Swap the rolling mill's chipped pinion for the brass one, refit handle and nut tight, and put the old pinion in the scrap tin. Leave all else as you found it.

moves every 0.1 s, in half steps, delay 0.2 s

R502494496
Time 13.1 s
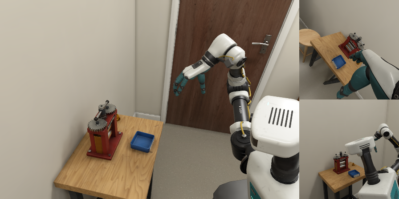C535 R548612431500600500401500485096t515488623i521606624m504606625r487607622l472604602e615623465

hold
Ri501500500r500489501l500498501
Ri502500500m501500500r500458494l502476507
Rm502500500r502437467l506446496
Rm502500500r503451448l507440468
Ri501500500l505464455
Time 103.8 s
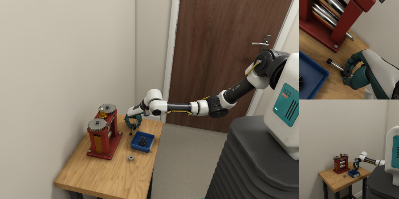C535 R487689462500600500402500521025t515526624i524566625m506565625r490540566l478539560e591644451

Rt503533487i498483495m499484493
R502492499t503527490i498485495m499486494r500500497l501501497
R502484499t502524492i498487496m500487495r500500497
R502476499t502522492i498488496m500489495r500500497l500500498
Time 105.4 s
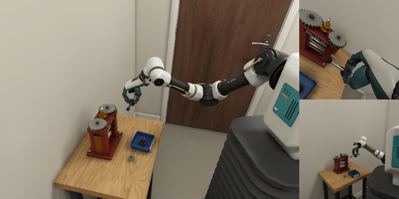C535 R483638458500600500402500522020t515529624i523565625m506563625r490542556l478542551e577633459

R443424445
R430448432
R425470424
R422486423
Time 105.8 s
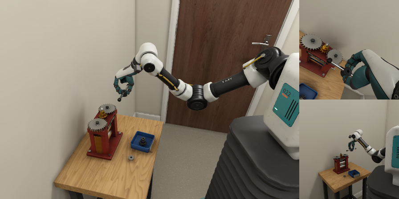C535 R472625449500600500402500522020t515529624i523565625m506563625r490542556l478542551e557627440

R424498427
R438508439
R459520458
R479522478
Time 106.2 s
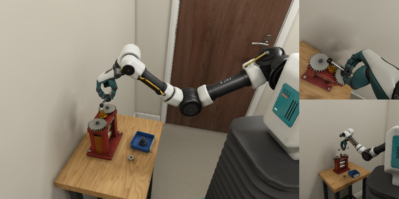C535 R455626433501600500402501521020t515529624i523565625m506563625r490542556l478542551e547619422

R494510492500500503500
R502500499
hold
hold
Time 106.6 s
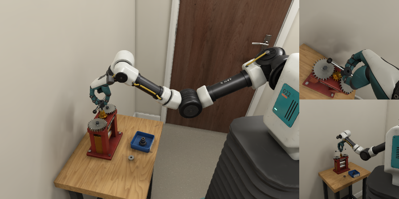C535 R453628431500600500402500521020t515529624i523565625m506563625r490542556l478542551e547619420

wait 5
R503496498500498500500
R503500498502494499500
R502504499502492499500t500517495r499501499
R502506499
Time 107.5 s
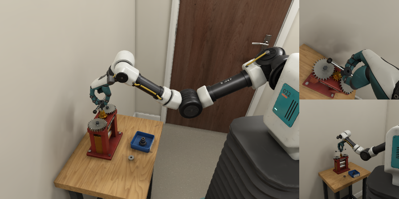C535 R454629431500600500402500519020t515529624i523565625m506563625r490542556l478542551e547619420

R502506499
R503506498
R503506498
R503506498
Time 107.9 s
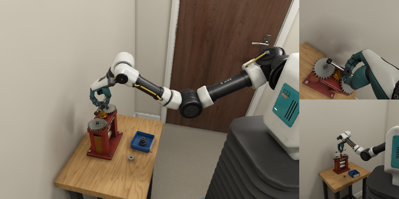C535 R453631431500600500402500517021t515528624i523565625m506563625r490543556l478542551e548620421

R503508498
R503508498
R503508498
R502510499
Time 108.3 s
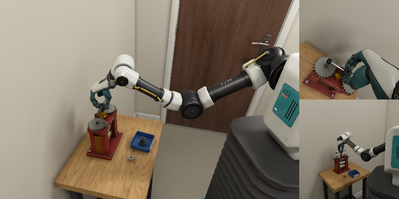C535 R453633431500600500402500517021t515528624i523565625m506563625r490543556l478542551e548621421

R503508500
R504506499
R503506498
R503508498
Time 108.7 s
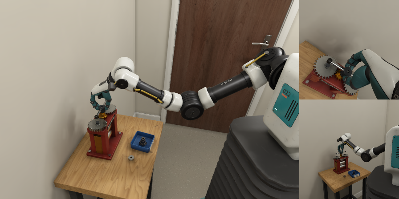C535 R453636431500600500402500517021t515528624i523565625m506563625r490543556l478542551e549622421

R504508499
R503508500t502518495i499491498
R503504500
hold
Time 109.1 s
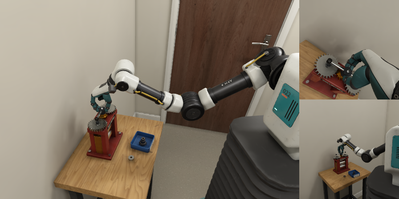C535 R453638431500600500402500517021t515528624i524565625m506563624r490543556l478542551e550623421

hold
R503500498t501512497i499494498m499494498
R503496498t500503500i500499500m500499500
Rt500499500i500502500m500502500
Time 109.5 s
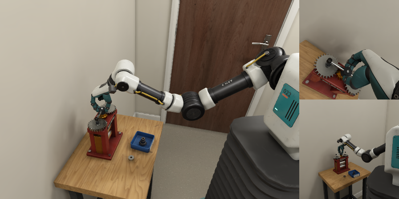C535 R453638431500600500402500518021t515528624i524565625m506563625r490543556l478542551e550623421

Rt500497500i500504500m501504500
Rt500494500i500506500m500507500r500500501l500500501
Rt500493500i500507500m500509500r500499504l500498504
Rt500496500i500504500m500506500l500499503
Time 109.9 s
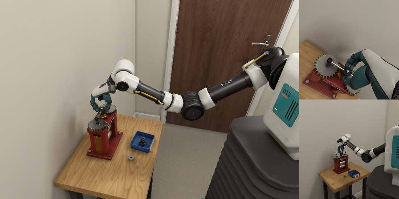C535 R454638431500600500402500518029t515524624i524569625m507567625r490543556l478542551e550623421

Rr500498506l501498505
R502494499t500501500i500499500m500499500r500500504l500500503
R502484499r500501503l500500502
R502472499r500500502l501500502
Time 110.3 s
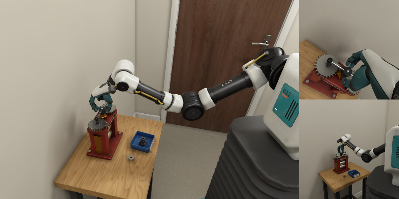C535 R453638431500600500402500517037t515521624i524573625m507573625r490541562l478540556e550623421

R502460499r500500502l501500502
R505454496
R522454489500498500500r500499501l500499501
R542460477500496500500
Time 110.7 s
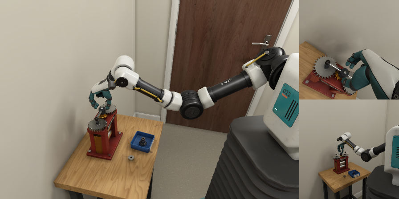C535 R454631431500600500402500518036t515521624i524572625m506572625r490541565l478540559e548620421

R566472464500486500500r500499501
R583486454500476500500
R591506448499470498500
R588524448500468497500
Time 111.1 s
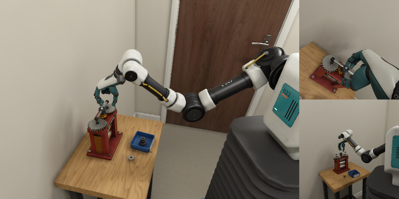C535 R468626423499600500400499506036t515521624i524572625m506572625r490540566l478539559e553626419

R573546451500468497500
R559568452499468498500
R542584459500468500500
R530592466500468500500
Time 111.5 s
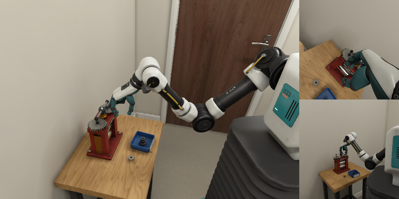C535 R482638414500600500401500483036t515521624i524572625m506572625r490540566l478539559e565637416

R520598476500468500500
R514600482499470498500
R511600487499470498500
R510598490498470501500
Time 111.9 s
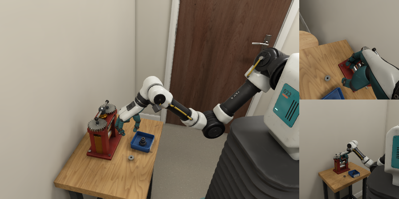C535 R485656410501600500407501464036t515521624i524572625m506572625r490540566l478539559e576645418

R507596492498474501500
R506592495500480500500
R503572498501490502500
R503552498
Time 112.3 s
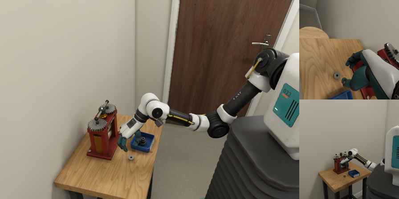C535 R487677408501600500415501447036t515521624i524572625m506572625r490540566l478539559e582648421

R502526496
hold
R502496499
hold
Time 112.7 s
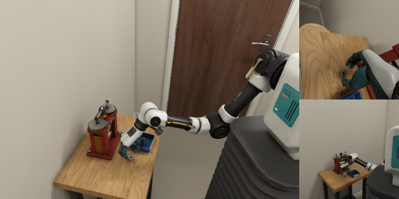C535 R487684408500600500416500446036t515521624i524572625m506572625r490540566l478539559e584648421

hold
R502512499
R502526499
R503532498500498500500
R503524498t500505500i500495500m500496500
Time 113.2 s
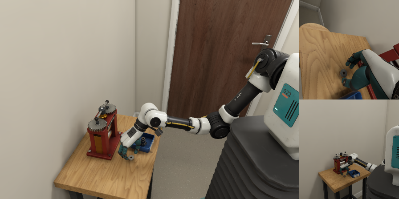C535 R487687408500600500416500446036t515521624i524572625m506572625r490540566l478539559e584648421

R503512498
Rt500504500i500495500m500496500
Rt500504500i500495500m500496500
Rt500504500m500496500
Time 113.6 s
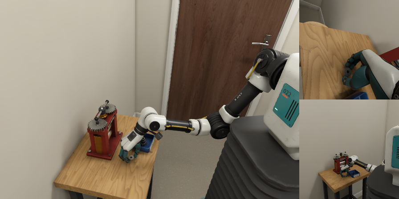C535 R487691408500600500416500445027t515526624i524567625m506568625r490540566l478539559e585649421

Rt499500500i499499500m500501500
Rt501514496i498494498m500496498r500500499l501500499
R502498499t503526491i498488496m499489496r500500497l501501497
R502492499t503527490i498486495m499488495
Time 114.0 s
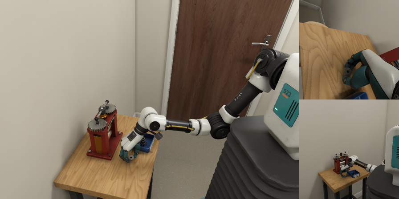C535 R487691408500600500416500445023t515528624i523565625m506566625r490540566l478539559e585649421

R502484499t503524492m499488496r500500497l501501497
R500476500t503521493i498487496m500490496r500500497
R500470500t503520493i499488497m500491497l500500498
R502456499i499489497r500500497l500500498
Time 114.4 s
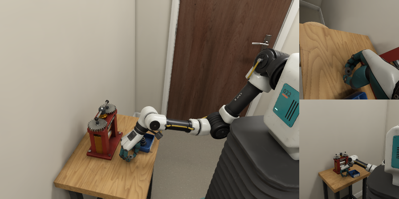C535 R487689408500600500416500445020t515530624i523564625m506564624r490540562l479540555e584649421

R502440499t502520494l500500498
R499422498500498500500t502519494r500501497l500501498
R497406500500492500500l500501498
R497396502500488500500t503518494m500492497r500501498
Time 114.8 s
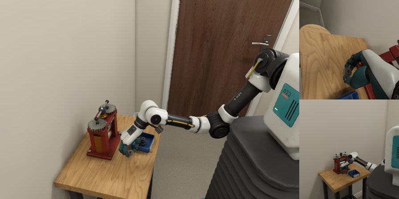C535 R487678408500600500417500445020t514530624i524564625m506565625r490540558l478540553e582648422

R494392505500488500500r500501499l500501499
R489392508499488498500r500501499
R485394511499486498500
R479396515500486500500
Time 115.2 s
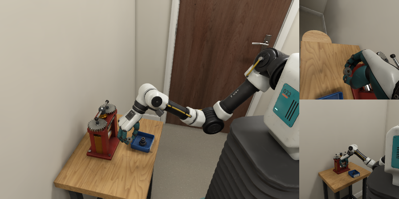C535 R485656409500600500422500438020t515530624i524564625m506565625r490542557l478542551e573643425

R471400521500486500500r499501499
R460406527500488500500
R450412534500488500500
R442430542500488500500
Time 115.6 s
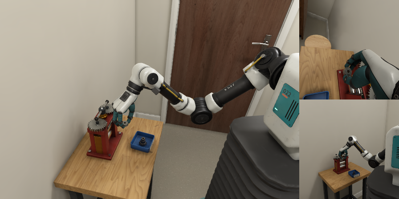C535 R477634415500600500429500430020t515530624i524564625m506565625r489543556l478542551e559632431

R431452551500486500500
R424474553498488501500
R428492550500492503500
R439506542501494502500
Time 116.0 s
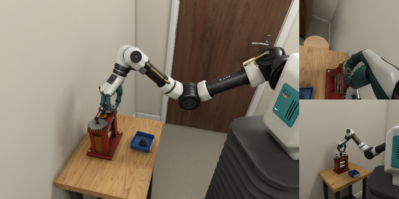C535 R464626424501600499435500424020t515530624i524564625m506565625r489543556l478542551e546615435

R460518529
R479522515
R492514506
hold
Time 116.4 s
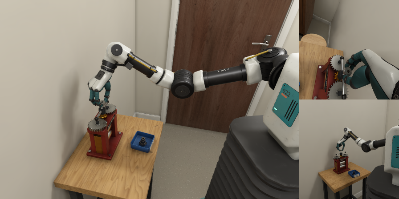C535 R454630431501600499437500422020t515530624i524564625m506565625r489543556l478542551e540604435

R503496498
hold
hold
hold
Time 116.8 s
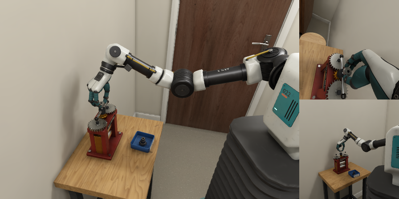C535 R453630431500600500437500422020t515530624i524564625m506565625r489543556l478542551e540604435

R503498498
R504500495
R504502495
R502504496
R503506498t504517495
R503508498
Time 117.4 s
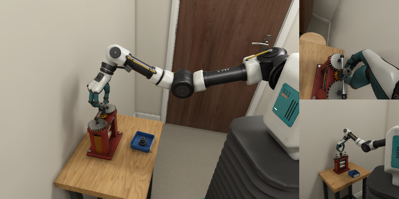C535 R453631431500600500437500422020t515530624i524564625m506565625r489543556l478542551e541604434

R503508498
hold
R503496498
hold
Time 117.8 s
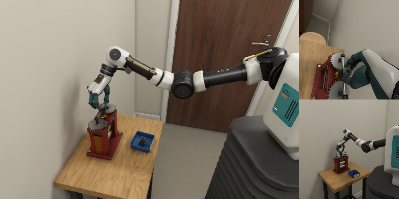C535 R453633431500600500437500422020t516529624i524564625m506564624r489543556l478542551e541605434

hold
hold
hold
hold
R502496499500512500500t502518494
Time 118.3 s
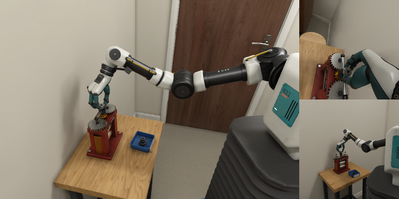C535 R453632431500600500437500422020t516529624i524564625m506564624r489543556l478542551e541605434

R503498500500528500500t501517495i498490497m500494498
R502498499501560502500t501516495
R502498499501590502500t502515496i498491497m500495498
R502498499500606500500t502514496
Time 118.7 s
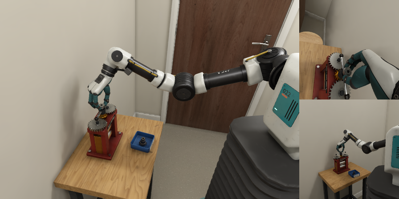C535 R453633431500600500422500438020t515529624i524564625m506564624r489543556l478542551e544611434

R500498500500610500500
R500498500500610500500
R502498499503610500500
R502498499503608500500t502516495
